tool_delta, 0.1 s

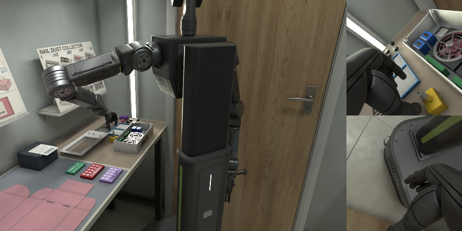R 343 926 1196, 29 82 49, -43 57 -70, 81, tips 13 -10 103, 18 89 104, 3 90 105, -11 90 102, -24 88 86. L -310 549 1244, 3 100 8, -40 9 -91, 28, tips 13 -11 104, 12 -67 106, 5 -36 62, -8 -33 56, -18 -33 50. Base. Camera 1400, 1 36 93, 100 -2 0

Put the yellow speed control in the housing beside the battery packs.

R500500500500500500500t500500500 L497503500500501500500t500500500i500500500m500500500r500500499l500500499 B500500500
